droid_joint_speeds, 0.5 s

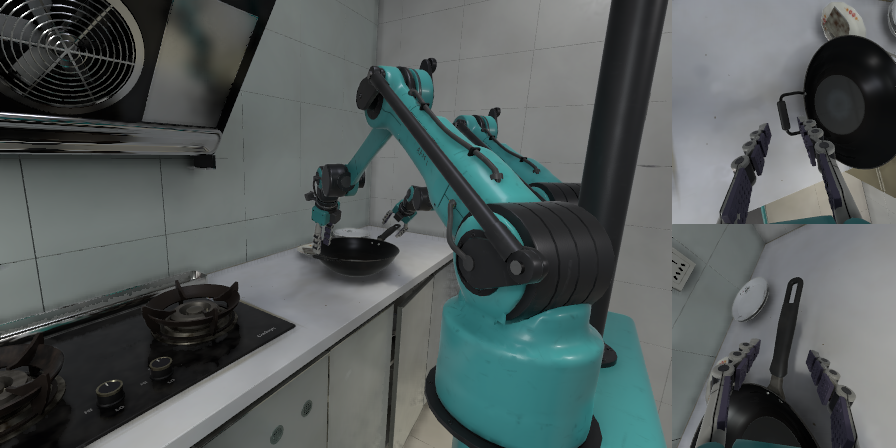R joints 46 64 128 10 41 -137, 657 -783 140, 61 -46 -65, -77 -12 -63, 70. L joints -36 57 119 4 62 38, 671 -309 160, 34 -32 -88, 0 -94 34, 42. Torso joints 219. Camera -8 559 458, 57 -79 -20, -81 -59 2

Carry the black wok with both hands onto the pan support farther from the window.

[-0.02, 0.32, -0.17, -0.02, -0.01, 0.03, 0.40, 0.00, 0.26, 0.01, 0.00, 0.00, 0.01, 0.64, 0.000]
